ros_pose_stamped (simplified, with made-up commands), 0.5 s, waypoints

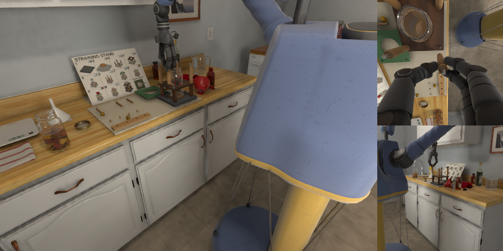R 637 -45 1154, -6 2 -100, -93 35 6, 8, tips 0 -15 176, 15 17 177, -15 13 177. Base. Camera -36 776 1426, 48 -71 -52, -84 -54 -2
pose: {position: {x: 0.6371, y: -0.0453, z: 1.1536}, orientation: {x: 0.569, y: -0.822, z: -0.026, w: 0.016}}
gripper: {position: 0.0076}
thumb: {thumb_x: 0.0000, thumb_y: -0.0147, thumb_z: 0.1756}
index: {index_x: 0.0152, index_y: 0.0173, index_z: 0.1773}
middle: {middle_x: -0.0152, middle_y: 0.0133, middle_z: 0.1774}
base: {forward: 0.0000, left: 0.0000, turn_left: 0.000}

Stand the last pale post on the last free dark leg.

pose: {position: {x: 0.6290, y: -0.0627, z: 1.1621}, orientation: {x: 0.569, y: -0.822, z: -0.025, w: 0.021}}
gripper: {position: 0.0000}
thumb: {thumb_x: 0.0000, thumb_y: 0.0019, thumb_z: 0.1678}
index: {index_x: 0.0152, index_y: 0.0035, index_z: 0.1724}
middle: {middle_x: -0.0152, middle_y: 0.0009, middle_z: 0.1723}
base: {forward: 0.0001, left: -0.0001, turn_left: 0.000}
